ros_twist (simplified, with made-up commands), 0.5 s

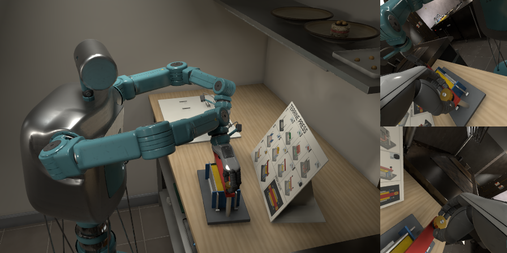R 563 -110 157, 0 0 -100, 40 -91 0, 32, tips 14 23 124, 24 69 126, 6 70 125. L 507 134 154, 0 1 -100, 1 100 1, 32, tips 16 -24 125, 24 -70 125, 6 -72 125. Base. Camera 545 -1025 893, -11 86 -50, 99 12 0

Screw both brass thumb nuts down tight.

right_twist: {linear: {x: 0.000, y: 0.001, z: -0.001}, angular: {x: 0.01, y: 0.01, z: 0.33}}
right_gripper: {position: 0.012}
right_thumb: {thumb_x: 0.001, thumb_y: 0.002, thumb_z: 0.000}
right_index: {index_x: 0.000, index_y: -0.006, index_z: -0.001}
right_middle: {middle_x: 0.000, middle_y: -0.009, middle_z: 0.000}
left_twist: {linear: {x: 0.000, y: 0.000, z: -0.001}, angular: {x: -0.01, y: -0.01, z: 0.33}}
left_gripper: {position: 0.011}
left_thumb: {thumb_x: 0.002, thumb_y: -0.022, thumb_z: -0.008}
left_index: {index_x: -0.001, index_y: 0.012, index_z: -0.003}
left_middle: {middle_x: -0.001, middle_y: 0.012, middle_z: -0.005}
cmd_vel: {linear: {x: 0.000, y: 0.000}, angular: {z: 0.000}}
